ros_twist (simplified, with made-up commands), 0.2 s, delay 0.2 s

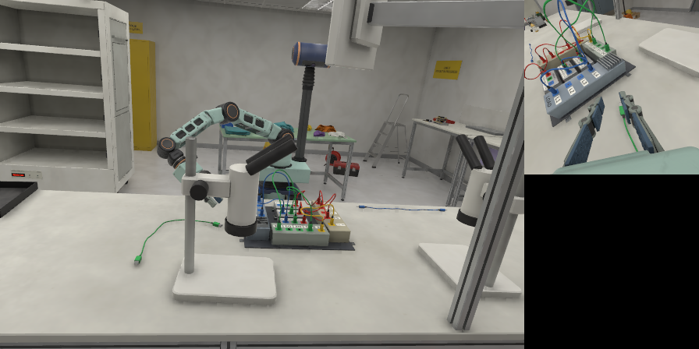R 547 -312 101, 36 72 -60, 89 -45 0, 36. Base. Camera 1754 -259 606, -95 10 -31, 8 99 8

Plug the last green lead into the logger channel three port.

twist: {linear: {x: 0.018, y: -0.016, z: -0.107}, angular: {x: 0.00, y: 0.00, z: -0.11}}
gripper: {position: 0.036}
cmd_vel: {linear: {x: 0.000, y: 0.000}, angular: {z: 0.00}}
